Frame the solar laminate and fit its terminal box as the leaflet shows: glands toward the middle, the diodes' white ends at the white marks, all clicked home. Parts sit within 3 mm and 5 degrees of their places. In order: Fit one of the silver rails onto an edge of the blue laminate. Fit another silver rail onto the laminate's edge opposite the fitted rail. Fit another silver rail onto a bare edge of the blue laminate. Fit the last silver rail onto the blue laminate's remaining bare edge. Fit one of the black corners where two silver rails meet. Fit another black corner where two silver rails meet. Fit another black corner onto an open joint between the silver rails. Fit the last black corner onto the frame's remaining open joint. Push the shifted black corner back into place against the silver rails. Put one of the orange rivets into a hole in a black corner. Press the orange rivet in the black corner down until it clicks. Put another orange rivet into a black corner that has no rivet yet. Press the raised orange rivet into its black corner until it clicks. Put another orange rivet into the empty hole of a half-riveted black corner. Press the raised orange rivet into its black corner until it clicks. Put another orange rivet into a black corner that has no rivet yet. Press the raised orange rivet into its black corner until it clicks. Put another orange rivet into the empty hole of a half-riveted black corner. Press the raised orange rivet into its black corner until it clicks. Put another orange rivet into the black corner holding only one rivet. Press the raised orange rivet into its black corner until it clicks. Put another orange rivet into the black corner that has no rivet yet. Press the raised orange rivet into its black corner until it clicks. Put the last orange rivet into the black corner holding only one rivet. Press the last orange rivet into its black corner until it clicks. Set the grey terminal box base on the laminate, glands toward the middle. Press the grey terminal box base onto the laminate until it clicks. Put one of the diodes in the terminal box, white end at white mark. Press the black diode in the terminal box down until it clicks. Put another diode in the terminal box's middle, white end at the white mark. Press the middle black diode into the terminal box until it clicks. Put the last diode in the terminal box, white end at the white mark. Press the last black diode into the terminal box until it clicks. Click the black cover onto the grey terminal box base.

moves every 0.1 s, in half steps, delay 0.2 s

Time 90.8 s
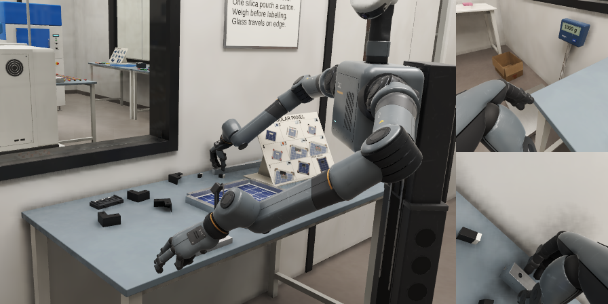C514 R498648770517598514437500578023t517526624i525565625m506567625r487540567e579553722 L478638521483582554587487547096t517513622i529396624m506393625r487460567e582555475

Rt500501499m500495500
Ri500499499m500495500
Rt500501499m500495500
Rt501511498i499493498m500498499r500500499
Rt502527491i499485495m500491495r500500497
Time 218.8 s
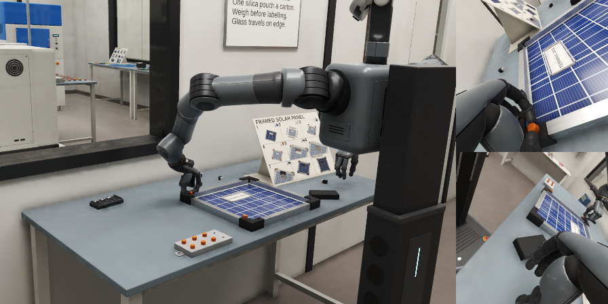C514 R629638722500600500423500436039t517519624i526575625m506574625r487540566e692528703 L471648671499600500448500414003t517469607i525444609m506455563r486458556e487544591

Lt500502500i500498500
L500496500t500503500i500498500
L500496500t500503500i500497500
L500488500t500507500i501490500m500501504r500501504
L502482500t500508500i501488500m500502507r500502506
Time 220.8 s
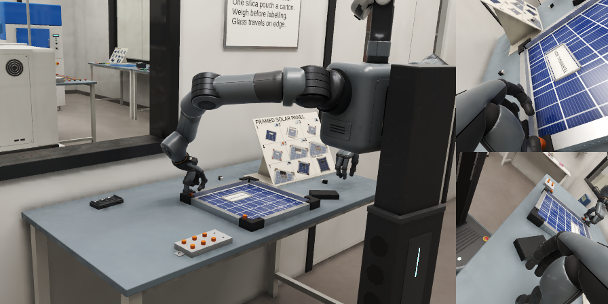C514 R629638722500600500423500436039t517519624i526575625m506574625r487540566e692528704 L474647675499600500448499415019t519477605i526429609m506456574r487460567e487543595

L500474500
L502474496t501500500
L506482479502502500500t502499498
L508490459502506500500e495480470
L511498431500514500500
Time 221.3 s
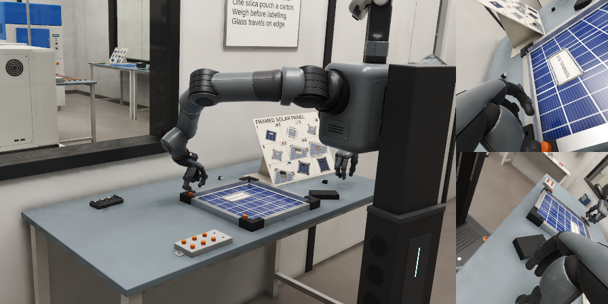C514 R629638722501600500423500436039t517519624i526575625m506574625r487540566e692528703 L474643675500600500448500415021t516480610i526429609m506456574r487460567e487540592

L513500408500520500500
L517502388500528500500
L521504371498534500500e505484425
L521506367498538500500e509478433
L521510369500540498500e512480440
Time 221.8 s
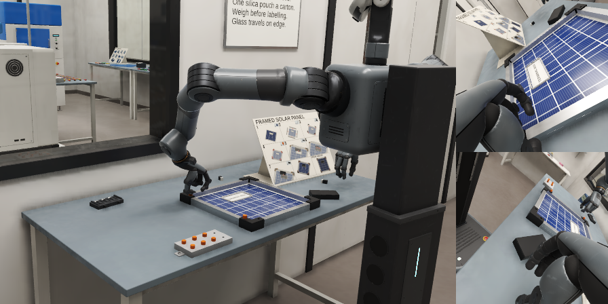C514 R629638722500600500423500436039t517519624i526575625m506574625r487540566e692528703 L478642655499600501436500424020t517479608i526429609m506456574r487460567e486535578

L521514371498542498500e513484448
L521512371498542500500e515482450
L521510369498540500500e517478452
L521508371498536500500
L519506384498530498500
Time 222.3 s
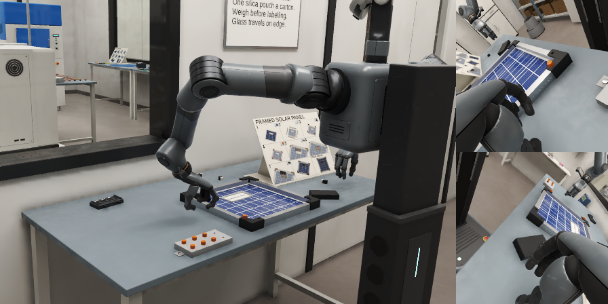C514 R629638722500600500423500436039t517519624i526575625m506574625r487540566e692528704 L484644620499600501412499452020t517479608i526429609m506456574r487460567e490530561

L516508400500522498500
L511510427500514500500
L507510453498508500500
L502506478
hold
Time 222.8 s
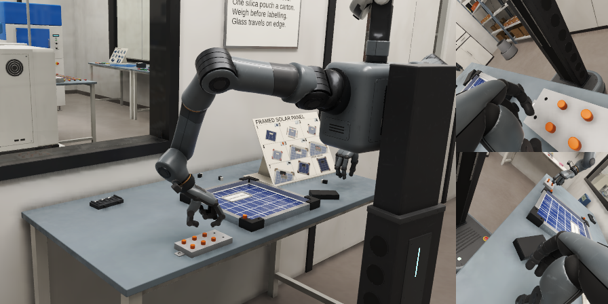C514 R629638722500600500423500436039t517519624i526575625m506574625r487540566e692527704 L488646591499600501403500475020t517479608i526429609m506456574r487460567e494525551

hold
hold
L500500500
L500502500t500497500i500503500
L502506500t500495500i500505500
L502512500i500505500
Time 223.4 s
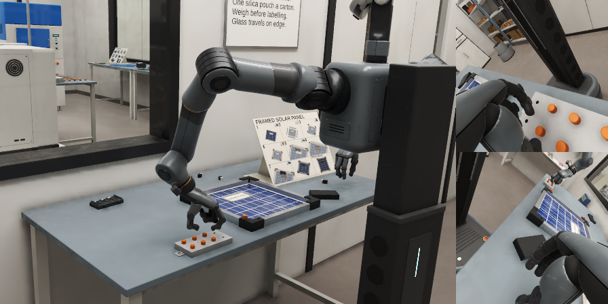C514 R629638722500600500423500436039t517519624i526575625m506574625r487540566e692527704 L489647588499600500403499476020t517479608i526429609m506456574r487460567e495525550

L500518500i500505500
L500522500i500505500
L502518502t500498500i500505500
L500512500t500497499i500505499
Lt500496499i500505499
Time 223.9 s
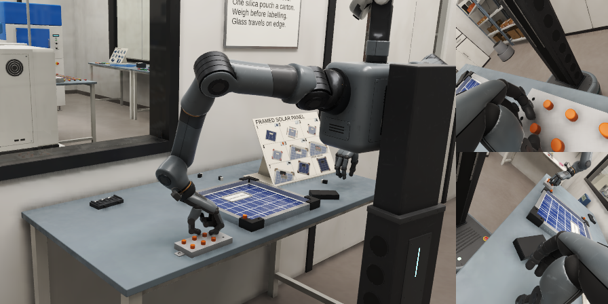C514 R629638722500600500423500436039t517519624i526575625m506574625r487540566e692527704 L489651588499600500403499476011t518474608i525437609m506456574r487460567e493527552

Lt500497500i500505500
Lt500497500i500504500
Lt500497500i500505500
Lt500500499i500501499
Lt500498499i500503498m500500498r500500498
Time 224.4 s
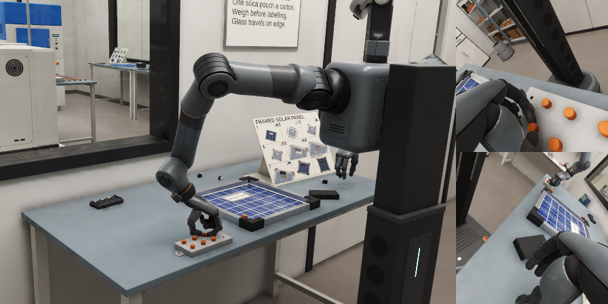C514 R629638722500600500423500436039t517519624i526575625m506574625r487540566e692527704 L489652588499600500403499476004t517469608i525443609m506456574r487460567e493528553

Lt501495498i500504497m500500497r500500497
Lm500500497
Lt501494498i500506497m500500497r500500497
Lt501494498m500500497r500500497
L500498500m500500497r500500497
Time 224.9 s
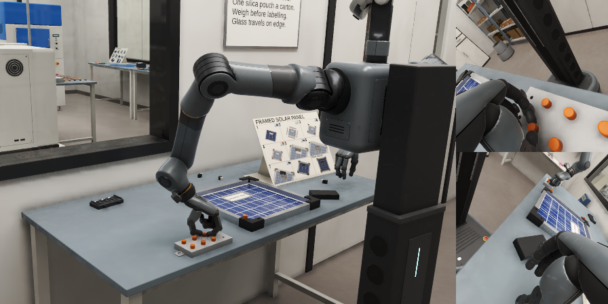C514 R629638722500600500423500436039t517519624i526575625m506574625r487540566e692527704 L489652588499600500403499476003t517469607i525444608m506456571r487460564e493528553

L500494500i499507497m500500497r500500497
L500486500
L500480500m500500497r500499497
L498474502
L497464508500498500500m500500497
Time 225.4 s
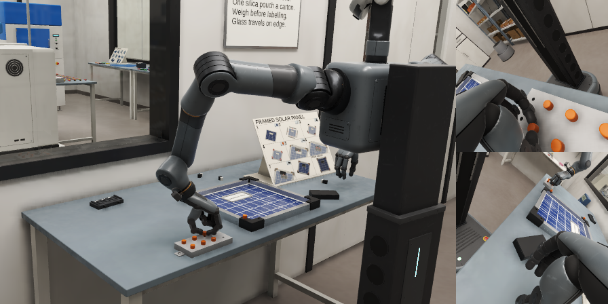C514 R629638722501600500423500436039t517519624i526575625m506574625r487540566e692527704 L489650588499600500403499476002t517468607i525444609m506456567r487460559e493527552

L496458519500494498500m500499498r500499499
L491456547500488500500
L486462578500484500500
L480472606500478500500
L478482623500472500500e476518545
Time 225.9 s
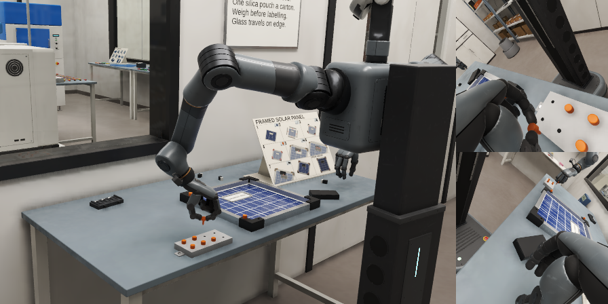C514 R629638722500600500423500436039t517519624i526575625m506574625r487540566e692527704 L487640596499600500405499470003t517468607i525444609m506455564r487458557e496523549

L477490629500468500500e473522555
L475494631500466500500e476522559
L477498629500466500500
L479500629502464500500
L478502627502464500500
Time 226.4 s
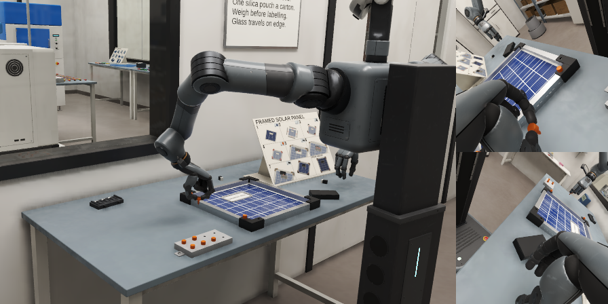C514 R629638722501600500423500436039t517519624i526575625m506574625r487540566e692527704 L481637629500600499416499445003t517468607i525444609m506455563r487458557e490527561

L477502629502466502500e487526576
L475504629502468502500e492522585
L476508625500470502500
L479514613500476502500
L481520596502482502500
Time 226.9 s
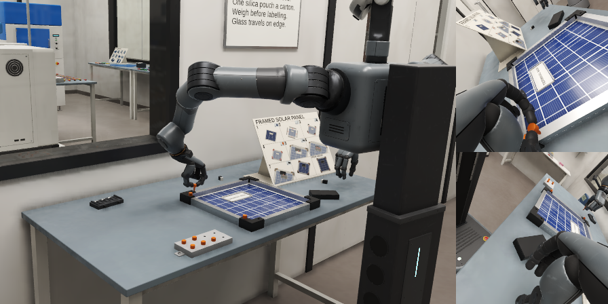C514 R629638722501600500423500436039t517519624i526575625m506574625r487540566e692528703 L475637664500600499437500422003t517468607i525444609m506455563r487458557e486535581

L488528561502488502500
L493532531502492502500
L495522511
hold
hold
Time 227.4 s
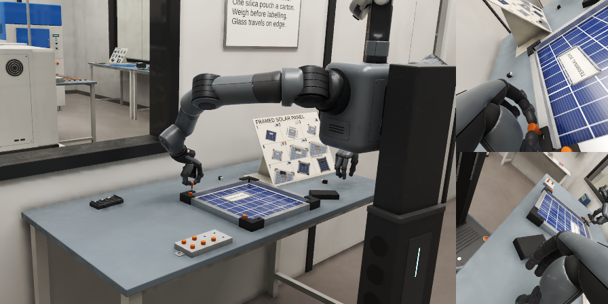C514 R629638722501600500423500436039t517519624i526575625m506574625r487540566e692528703 L471643682500600500448500415003t517468607i525444609m506455563r487458557e488544598

hold
L500502498
L500506498498500500500
L500508498
L500510498
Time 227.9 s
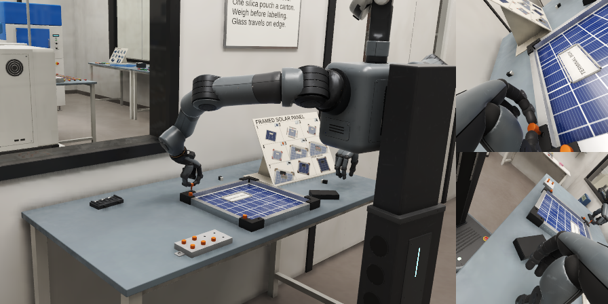C514 R629638722500600500423500436039t517519624i526575625m506574625r487540566e692528703 L471644682499600500448500415003t517468607i525444609m506455563r487458557e488545598

L502508498
L504506500
L504508500e502498504
L502510500e503500508
L500510500
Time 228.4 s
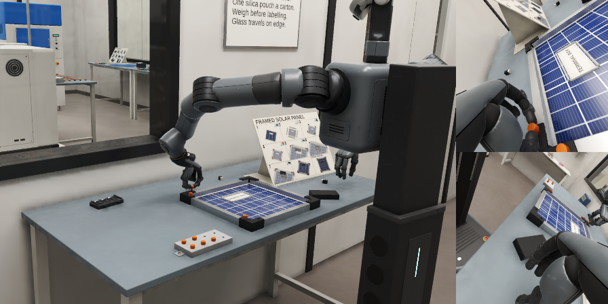C514 R629638722500600500423500436039t517519624i526575625m506574625r487540566e692528703 L472646682499600499448499415003t517468607i525444609m506455563r487458557e488546599

L500510500
L500506500
hold
hold
L500502498t502496499i500505497
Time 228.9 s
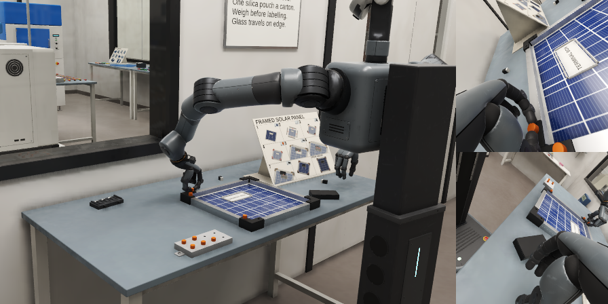C514 R629638722501600500423500436039t517519624i526575625m506574625r487540566e692527704 L472648682499600499448499415003t517469607i525445609m506455563r487458557e489547601

Lt501499500i500502499
Lt500501500i500499500
L500498500t500501500
Lt500502500i500498500
L500496500t500503500i500497500
L500488498t500506500i501493500m500500502r500501502
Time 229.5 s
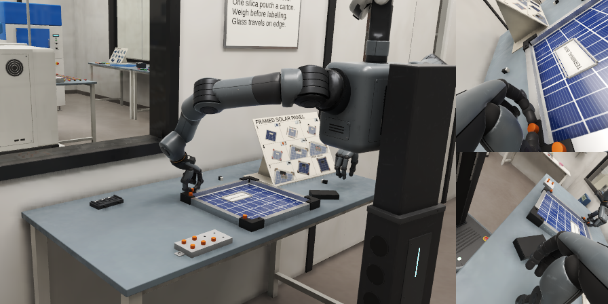C514 R629638722500600500423500436039t517519624i526575625m506574625r487540566e692527704 L472649682499600499448499415005t517470608i525443609m506455563r487458557e489547601

L500480500t500510501i501487500m500501505r500501505
L507482509t500507501m500502507r500501505
L514488517t501502500m500501507r500501506
L516496521m500500506r500501505
L514502519
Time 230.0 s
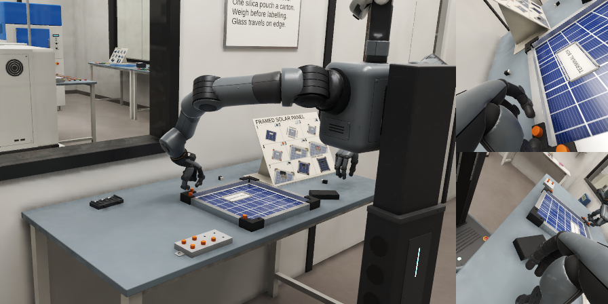C514 R629638722500600500423500436039t517519624i526575625m506574625r487540566e692527704 L472645682499600499448499414020t517480608i526431609m506456568r487459561e489545600

L509512511r500500502
L502518502m500500501
L498524498
L498528498
L500528498t499501502
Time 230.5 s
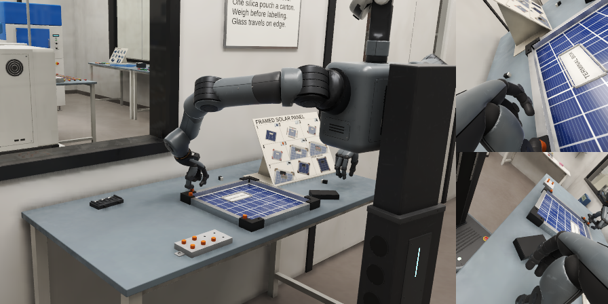C514 R629638722500600500423500436039t517519624i526575625m506574625r487540566e692527704 L475646686499600499448499414020t518479607i526429609m506456574r487460566e489546602

Lt498501502
hold
Lt498502503
L502518500t498502504
L504500502502502496500t498503505e498498500
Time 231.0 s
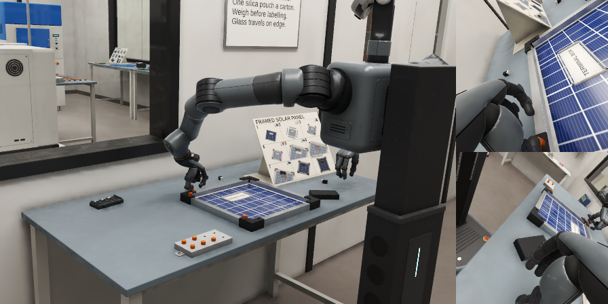C514 R629638722500600500423500436039t517519624i526575625m506574625r487540566e692527704 L474647686498600499448498414018t518477605i526429609m506456575r487460566e490548603

L502482500e495482492
L500476500t499502503
L502476496502500500500t499500500
L506484481502504500500t501499498
L508490461500508500500
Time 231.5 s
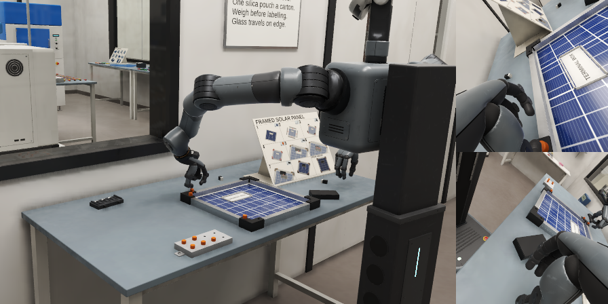C514 R629638722501600500423500436039t517519624i526575625m506574625r487540566e692527703 L475645686500600499448499415021t516480610i526429609m506456575r487460566e489545602

L512496437500516500500t501499499
L516498414500524500500e490478437
L520500396500532500500e491482433
L524502383500540498500e495484432
L526504379498546498500e498482436
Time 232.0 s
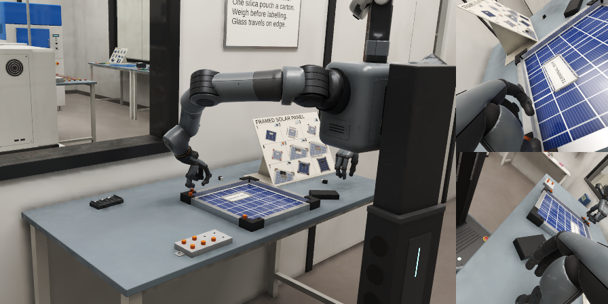C514 R629638722500600500423500436039t517519624i526575625m506574625r487540566e692527704 L478642673499600500438499421020t517479608i526429609m506456575r487460566e487540591

L524504381498548500500
L523506383498550500500
L522506381498550498500
L522506381498552498500
L524506381500552498500e510476459
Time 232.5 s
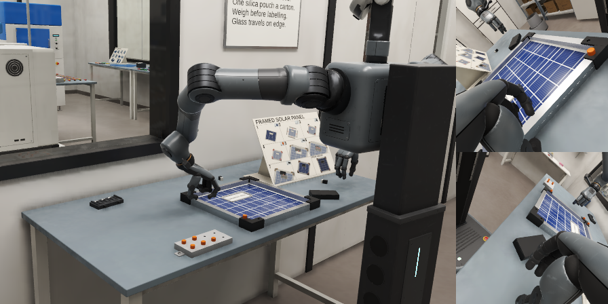C514 R629638722500600500423500436039t517519624i526575625m506574625r487540566e692528704 L484643642499600500412499453020t517479608i526429609m506456575r487460566e487535574

L524506381500550498500
L522506381498548500500
L524506377498546500500
L524504381498544500500
L521506389498536500500
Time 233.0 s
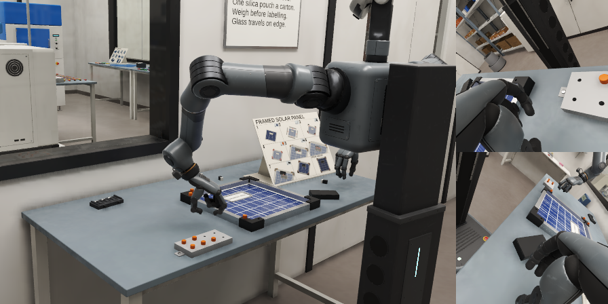C514 R629638722500600500423500436039t517519624i526575625m506574625r487540566e692527704 L491644610499600500400499497020t517479608i526429609m506456575r487460566e490530561

L517506410498526500500
L514508434498518500500
L510510459500510500500
L504508480
hold
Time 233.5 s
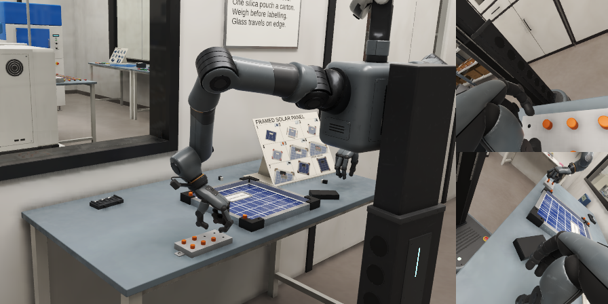C514 R629638722500600500423500436039t517519624i526575625m506574625r487540566e692527704 L496646583499600500404499527020t517479608i526429609m506456575r487460566e495525550

L500500500
hold
Lt500497500i500503500
L498506502t500495500i499505500
L498512502498500498500i499505500
L500518502i499506500
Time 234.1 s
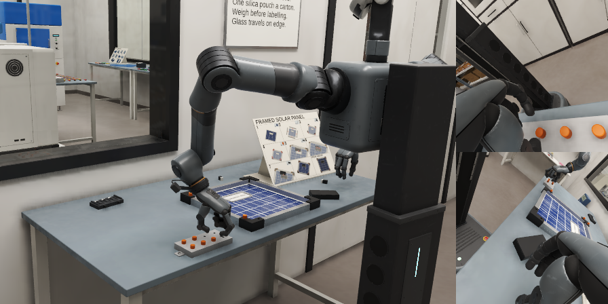C514 R629638722500600500423500436039t517519624i526575625m506574625r487540566e692527704 L497647581499600500404499528019t517478608i526430609m506456575r487460566e495524550

L500522500t500498500i499506500
L500520500t500498500i499506500
L500512500t500497500i499506500
L500504500t500497500i499506500
Lt500496499i499506499
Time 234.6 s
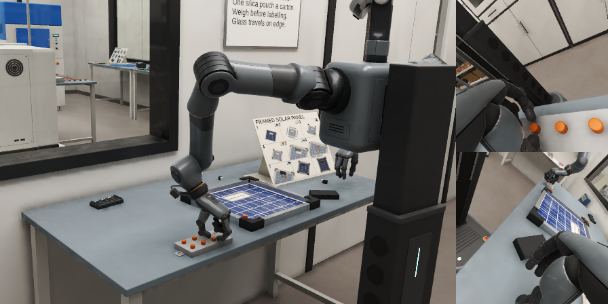C514 R629638722501600500423500436039t517519624i526575625m506574625r487540566e692527704 L496651581500600499404500528009t517473608i525439609m506456575r487460566e493528552

Li500501499
Lt500500499i500502498
Lt501498499i500504498m500500499r500500499
L500500500t501496498i500506497m500500497r500500497
Lt501495498i500506497
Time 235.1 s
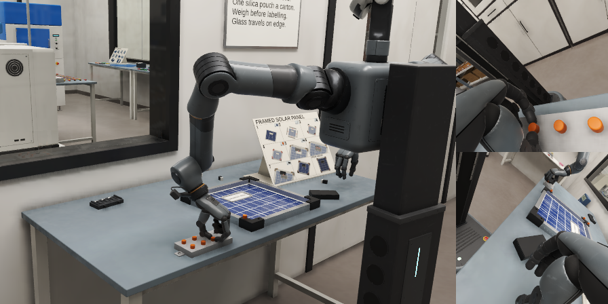C514 R629638722500600500423500436039t517519624i526575625m506574625r487540566e692527704 L496652581500600499404500528004t517470608i525444609m506456575r487460566e493528552

Lt501494498i500507497m500500497r500500497
Lm500500497r500500497
Lm500500497r500500497
Li499507496m500500497r500500497
L498494500m500500497r500500497
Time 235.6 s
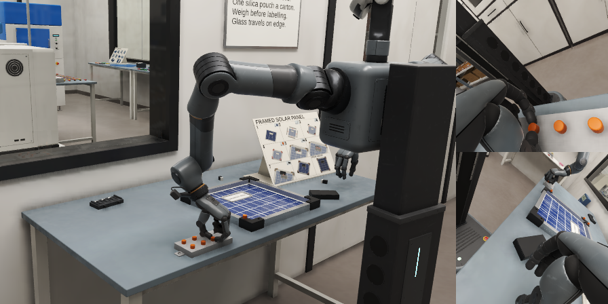C514 R629638722500600500423500436039t517519624i526575625m506574625r487540566e692527704 L497652581500600499404500528002t517469607i525445609m506456570r487460562e493528552

L498486500
L498480502m500500497r500499498
L500474504
L507468511
L520464522m500499498r500499499
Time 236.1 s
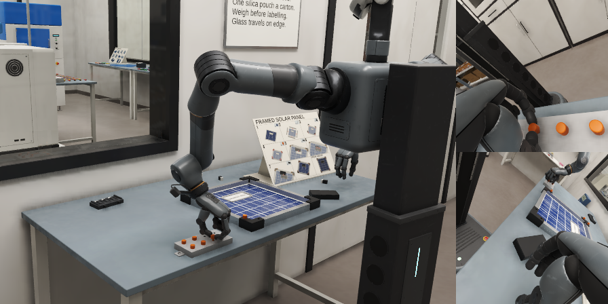C514 R629638722500600500423500436039t517519624i526575625m506574625r487540566e692527704 L497650581500600499404500528002t517469607i525445609m506456566r487459558e494527551

L543468544t501496499i500505498
L563476570t501498499i500504498m500499500r500499500
L579486587m500500502r500500502
L586492598m500501503e476522545
L588494600e472528561
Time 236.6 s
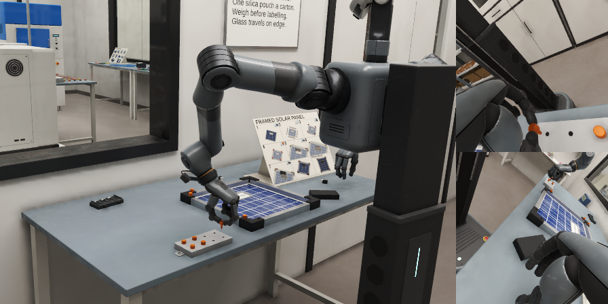C514 R629638722501600500423500436039t517519624i526575625m506574625r487540566e692527704 L505642590500600499404500528003t517469607i525445609m506455563r487458557e495524550

L591496602502500500500m500500502r500500501
L592498599t501497499
L590498600t501496499
L588500600i500505497m500500499r500500499e485544596
L591500602t501495499i499506497m500500498r500500498e495546607
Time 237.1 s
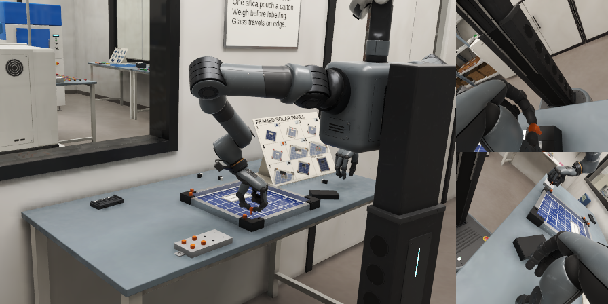C514 R629638722501600500423500436039t517519624i526575625m506574625r487540566e692527704 L529640618499600499404500528003t517470607i525445609m506456567r487458559e488533567

L591500602t501494498m500500497r500499498e505548608
L591500602i499507496e515544611
L588500600e525540610
L588500600r500500499e535536607
L588500600m500499499
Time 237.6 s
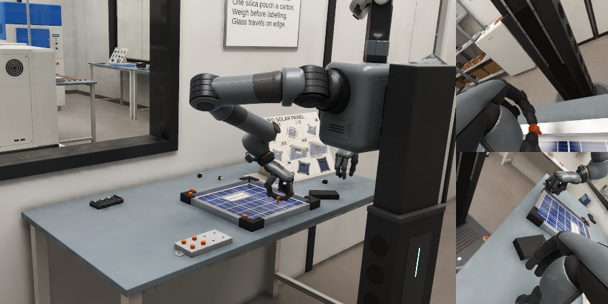C514 R629638722501600500423500436039t517519624i526575625m506574625r487540566e692527704 L553640645499600499404500528003t517470607i525446609m506456564r486457557e488545595

L586500598
L579504591
L566508576e558524573
L546514554
L527518533
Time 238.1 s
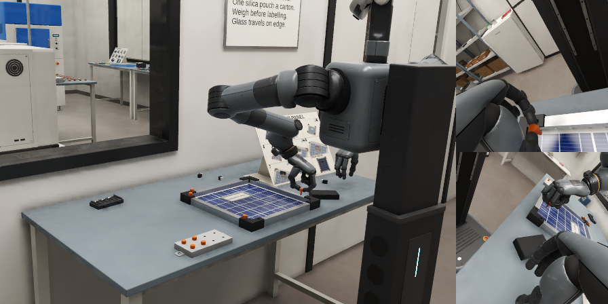C514 R629638722501600500423500436039t517519624i526575625m506574625r487540566e692527703 L576641671499600499404500528003t516470607i525446609m506455563r486457556e501555623

L509514513
L500506502t502496499i500505497
Lt502497499i500503498m500501501r500500501
Lm500501502r500501502
Lm500501503r500501503
